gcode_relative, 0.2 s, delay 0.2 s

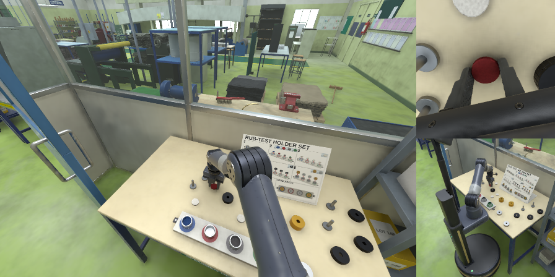R 525 350 17, 0 0 -100, -1 -100 0, 37. Base. Camera 22 187 753, 74 29 -61, 37 -93 0

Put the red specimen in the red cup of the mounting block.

G91 G1 X-7.6 Y-1.5 Z4.9 A0.0 B0.0 C0.0 S35.4
